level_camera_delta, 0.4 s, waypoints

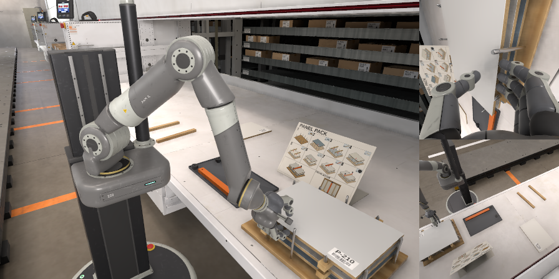R 252 648 784, 58 71 41, -58 71 -41, 36, tips 0 -31 176, 30 29 178, 0 29 178, -30 29 178. Base. Camera 1342, -1 39 92, 100 1 0

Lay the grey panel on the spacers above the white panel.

R485471491499500501503t500498500i500501500m500502501r500502501 B500500500
